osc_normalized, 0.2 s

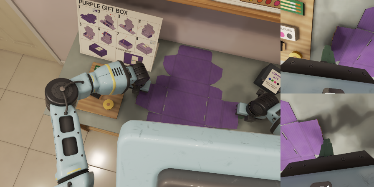R 534 -271 57, 0 -6 -100, 3 -100 6, 0. L 520 252 58, -1 6 -100, 3 -100 -6, 0. Base. Camera 214 151 977, 31 8 -95, 27 -96 0

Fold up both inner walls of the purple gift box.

[0.004, -0.090, -0.118, 0.000, 0.000, 0.000, 1.00, -0.009, 0.093, -0.119, 0.000, 0.000, 0.000, 1.00, 0.000, 0.000, 0.000]
